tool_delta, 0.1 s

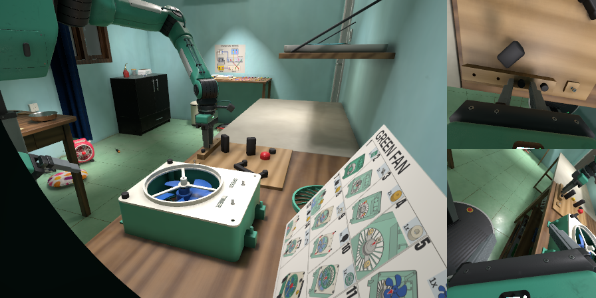R -397 290 511, 28 57 77, 78 -61 17, 110. L -63 341 920, 0 100 0, -34 0 -94, 32. Base. Camera 1153, 0 37 93, 100 1 0

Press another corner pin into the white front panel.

R500500500 L500499506500500500500
